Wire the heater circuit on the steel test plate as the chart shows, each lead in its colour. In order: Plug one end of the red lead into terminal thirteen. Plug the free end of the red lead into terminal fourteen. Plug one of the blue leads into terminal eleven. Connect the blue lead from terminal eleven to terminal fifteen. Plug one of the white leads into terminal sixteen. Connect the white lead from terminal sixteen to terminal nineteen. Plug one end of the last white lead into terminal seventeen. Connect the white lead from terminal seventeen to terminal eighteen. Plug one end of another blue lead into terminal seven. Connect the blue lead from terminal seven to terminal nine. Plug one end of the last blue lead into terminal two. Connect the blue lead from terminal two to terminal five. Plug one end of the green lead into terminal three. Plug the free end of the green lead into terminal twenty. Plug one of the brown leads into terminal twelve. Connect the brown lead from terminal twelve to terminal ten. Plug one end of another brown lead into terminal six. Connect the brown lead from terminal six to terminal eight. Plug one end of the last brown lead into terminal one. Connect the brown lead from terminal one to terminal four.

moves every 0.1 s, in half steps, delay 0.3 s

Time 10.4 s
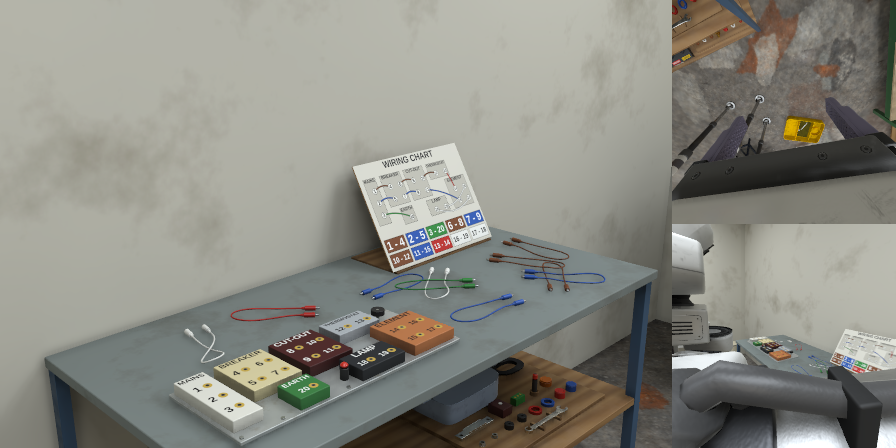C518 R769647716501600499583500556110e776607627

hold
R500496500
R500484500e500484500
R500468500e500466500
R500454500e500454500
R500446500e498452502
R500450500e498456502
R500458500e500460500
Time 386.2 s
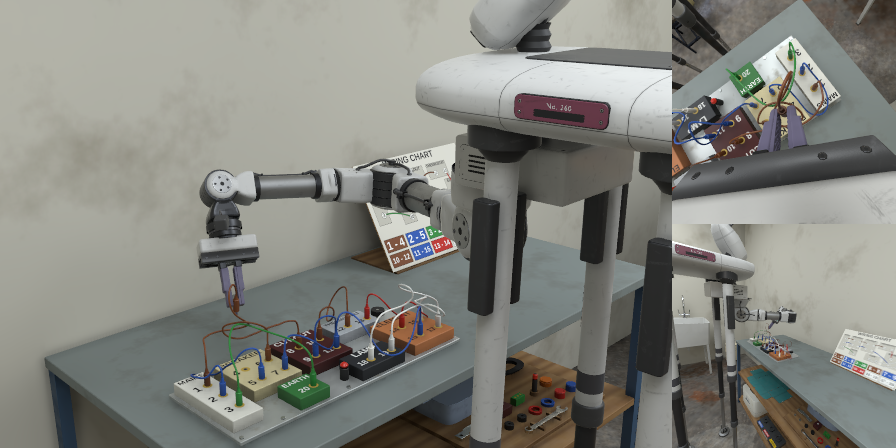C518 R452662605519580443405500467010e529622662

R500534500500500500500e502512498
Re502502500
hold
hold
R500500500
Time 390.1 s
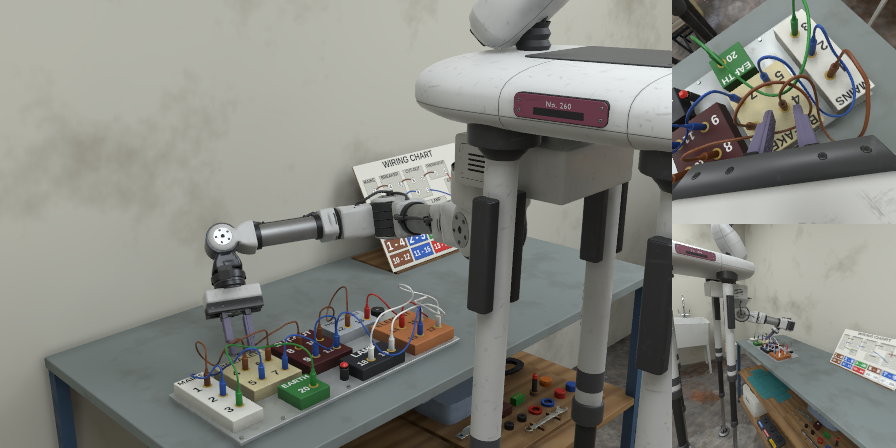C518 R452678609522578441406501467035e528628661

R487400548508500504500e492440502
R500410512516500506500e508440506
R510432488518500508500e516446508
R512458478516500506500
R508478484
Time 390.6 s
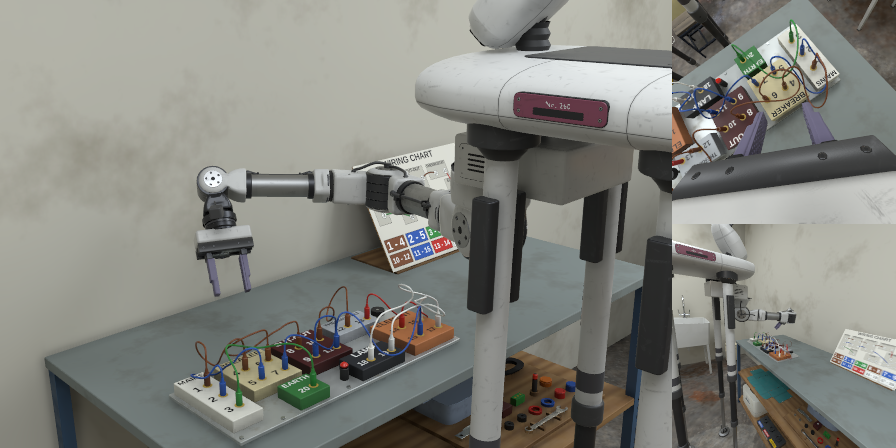C518 R447652623519582446406500467050e527612662

hold
R500500498500500500500
hold
hold
hold
hold
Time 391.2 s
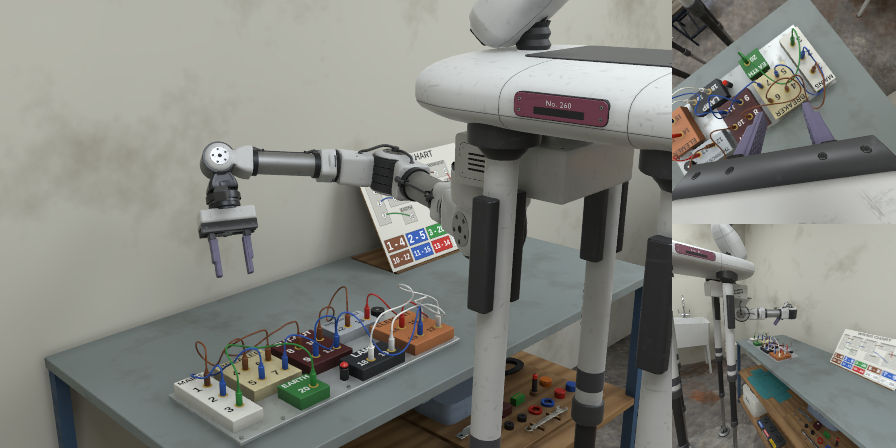C518 R449646620517586452406500467050e529607663

hold
hold
hold
hold
hold
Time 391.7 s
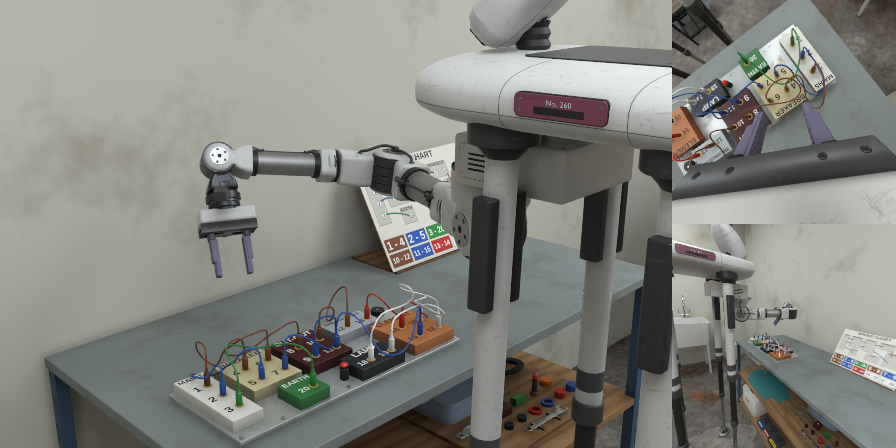C518 R449646620517586452406500467050e529607663

hold
hold
hold
hold
hold
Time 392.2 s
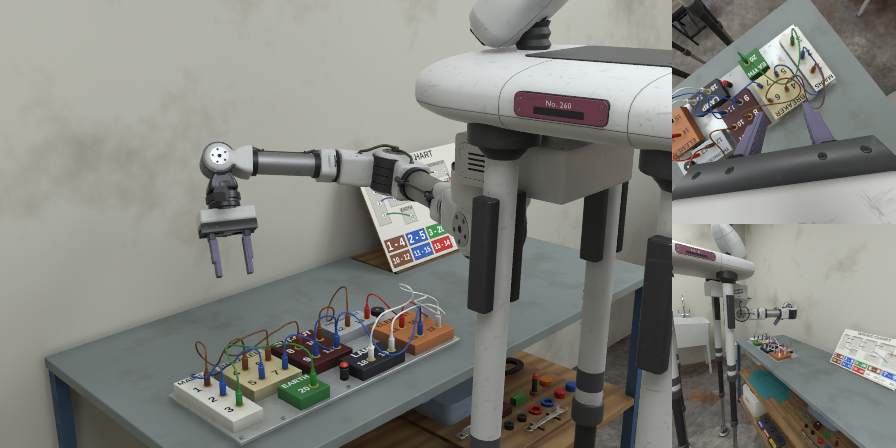C518 R449646620517586452406500467050e529607663

done
